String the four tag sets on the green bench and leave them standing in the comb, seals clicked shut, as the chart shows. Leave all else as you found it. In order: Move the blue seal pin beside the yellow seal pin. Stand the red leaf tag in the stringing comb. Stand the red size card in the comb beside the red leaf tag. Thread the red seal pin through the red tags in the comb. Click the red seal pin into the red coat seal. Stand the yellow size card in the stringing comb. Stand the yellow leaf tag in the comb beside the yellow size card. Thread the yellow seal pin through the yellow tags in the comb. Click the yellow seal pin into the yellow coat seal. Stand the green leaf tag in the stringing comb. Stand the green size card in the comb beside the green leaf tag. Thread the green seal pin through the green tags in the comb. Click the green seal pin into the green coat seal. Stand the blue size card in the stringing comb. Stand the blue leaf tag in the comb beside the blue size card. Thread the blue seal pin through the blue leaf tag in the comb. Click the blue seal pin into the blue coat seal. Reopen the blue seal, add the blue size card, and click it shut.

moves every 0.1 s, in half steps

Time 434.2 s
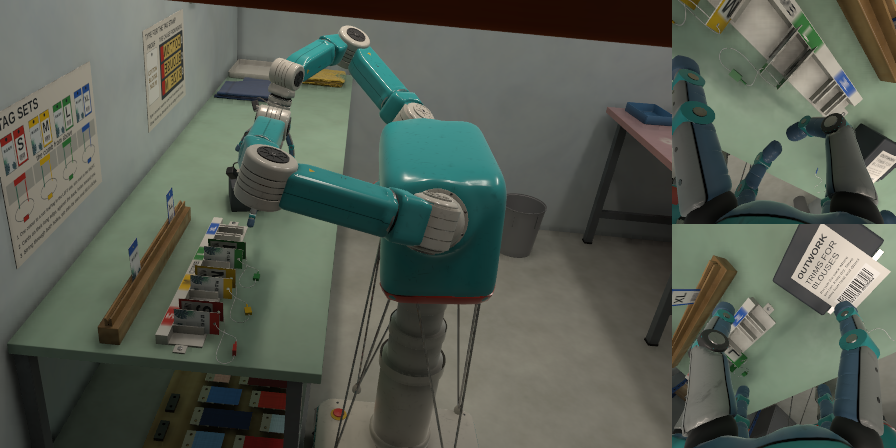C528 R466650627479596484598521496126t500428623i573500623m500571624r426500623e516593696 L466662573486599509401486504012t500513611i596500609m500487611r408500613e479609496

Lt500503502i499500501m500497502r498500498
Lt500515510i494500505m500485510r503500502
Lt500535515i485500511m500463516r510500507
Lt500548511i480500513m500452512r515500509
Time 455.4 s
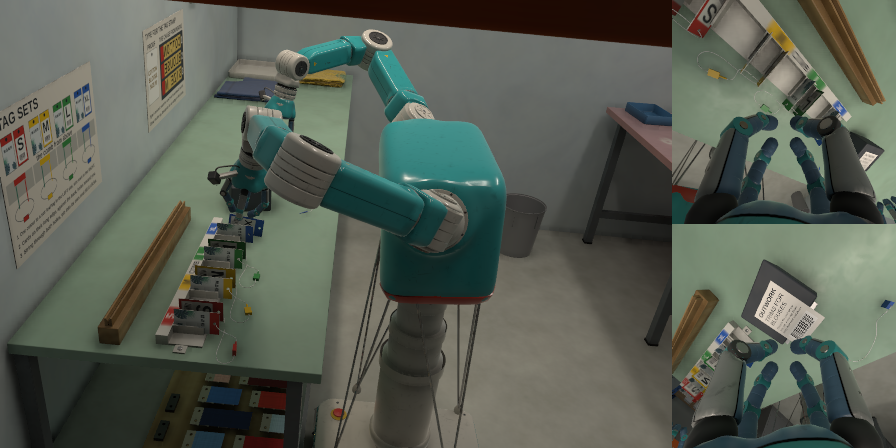C528 R467651652478596483598521495024t500481623i519500623m500519623r481500623e533596708 L461652545481596518402480504024t500518623i518500623m500481623r481500623e495593468

hold
Lt500502501i503500501m500498501r497500501
Lt500514504i516500505m500487504r484500504
Lt500530505i546500502m500467505r452500501
Lt500546500i564500491m500454500r433500490
Lt500541496i556500486m500458496r444500486
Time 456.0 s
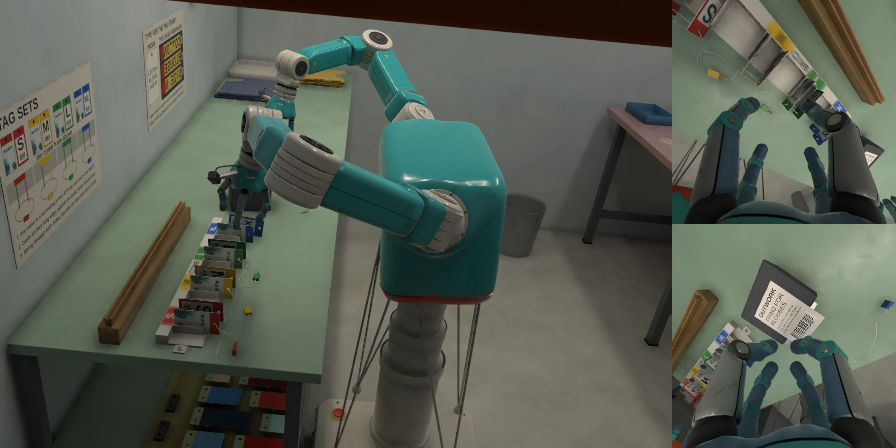C528 R467651652478596483598521495024t500481623i519500623m500519623r481500623e533596708 L461652545481596518402480504063t500539628i544500629m500462629r454500628e495593468

Lt500527494r464500483
Lr484500489
Lt500504499i509500493r491500493
Lt500501500i507500494
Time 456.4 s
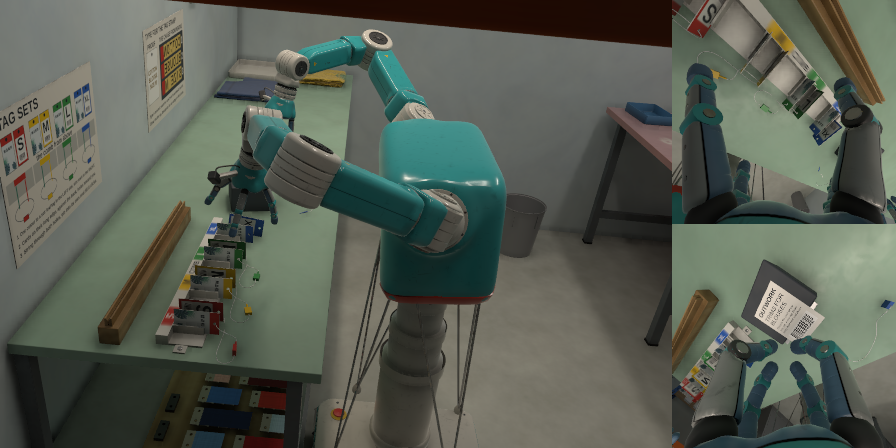C528 R467651652478596483598521495024t500481623i519500623m500519623r481500623e533596708 L461652545481596518402480504126t500573623i590500614m500428624r407500611e495593468

Li506500495r497500497
Rt500493502i510500503m500506502r490500503 Lt500499500
Rt500477505i529500505m500523505r471500505 Li502500498
Rt500461503i561500496m500541503r439500495
